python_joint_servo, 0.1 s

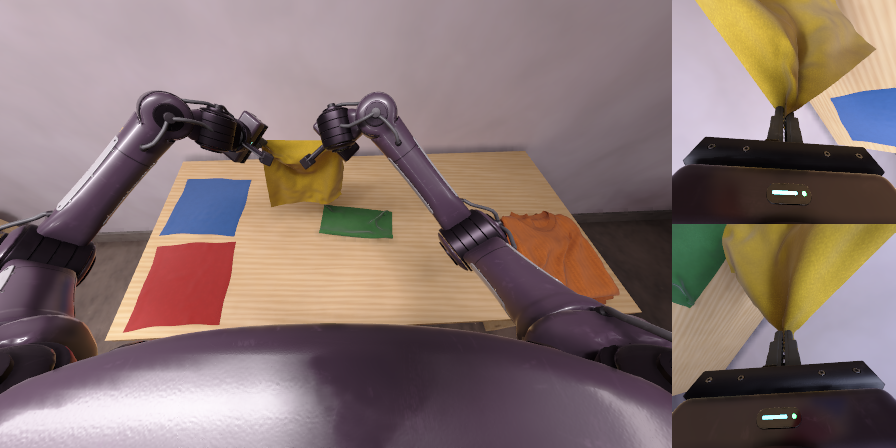R joints 52 8 -41 85 -64 -79 -31, 648 4 1178, 71 1 -71, 49 71 50, 2. L joints 53 48 -43 101 -64 -42 -21, 646 212 1180, 71 -10 -70, -50 63 -60, 2. Torso joints 897. Base. Head 0 58. Camera 125 6 1594, 53 0 -85, 0 -100 0
right.servo_j([0.903, 0.133, -0.716, 1.491, -1.121, -1.372, -0.539])
right.gripper.move(0.002)
left.servo_j([0.918, 0.832, -0.744, 1.766, -1.112, -0.729, -0.370])
left.gripper.move(0.002)
torso.move(0.897)
base.move(0.000, 0.000, 0.000)
head.move(0.000, 1.014)

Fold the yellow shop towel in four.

right.servo_j([0.903, 0.135, -0.715, 1.487, -1.119, -1.374, -0.538])
right.gripper.move(0.000)
left.servo_j([0.922, 0.828, -0.747, 1.759, -1.116, -0.738, -0.370])
left.gripper.move(0.005)
base.move(-0.017, 0.024, 0.026)
